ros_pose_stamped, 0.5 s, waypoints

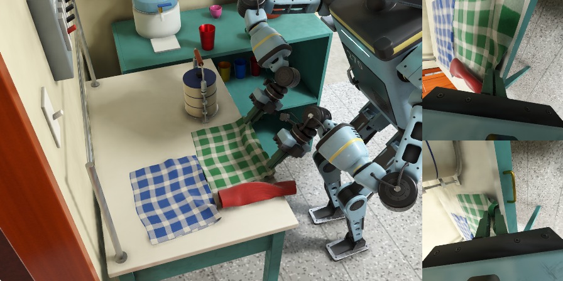R 490 -60 157, 64 1 -76, -76 0 -64, 12. L 494 160 157, 65 1 -76, -76 -1 -65, 2. Base. Camera 910 995 1145, -18 -70 -69, -96 28 -3
right_pose: {position: {x: 0.4902, y: -0.0597, z: 0.1568}, orientation: {x: -0.664, y: 0.664, z: -0.240, w: 0.245}}
right_gripper: {position: 0.0116}
left_pose: {position: {x: 0.4936, y: 0.1602, z: 0.1567}, orientation: {x: -0.667, y: 0.660, z: -0.242, w: 0.246}}
left_gripper: {position: 0.0024}
base: {forward: 0.0000, left: 0.0000, turn_left: 0.000}

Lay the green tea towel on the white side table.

right_pose: {position: {x: 0.4819, y: -0.0599, z: 0.1538}, orientation: {x: -0.665, y: 0.664, z: -0.241, w: 0.244}}
right_gripper: {position: 0.0086}
left_pose: {position: {x: 0.4850, y: 0.1600, z: 0.1539}, orientation: {x: -0.667, y: 0.663, z: -0.237, w: 0.246}}
left_gripper: {position: 0.0040}
base: {forward: 0.0001, left: -0.0002, turn_left: 0.000}
